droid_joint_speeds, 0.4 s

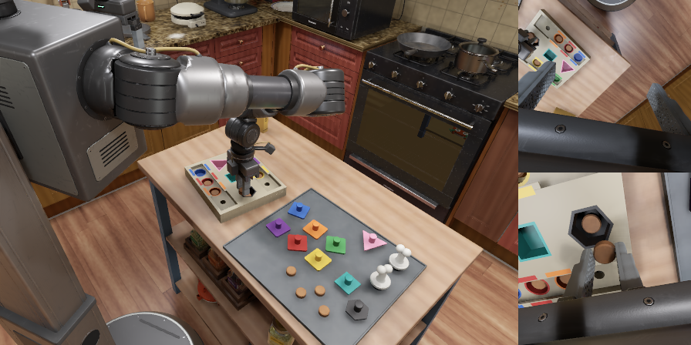R joints 74 38 -111 109 -64 -22 13, 411 -263 74, -1 0 -100, -57 -82 1, 26. L joints 136 5 -92 125 -61 37 -141, 315 15 490, 0 0 -100, 0 100 0, 110. Torso joints 914. Base. Camera -353 -615 832, 72 28 -64, 38 -92 2

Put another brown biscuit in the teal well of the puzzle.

[0.02, -0.43, 0.08, -0.61, -0.01, 0.25, -0.11, 0.78, 0.00, -0.01, 0.00, -0.01, 0.00, 0.00, 0.00, 0.00, 0.001, 0.000, 0.000, 0.000]
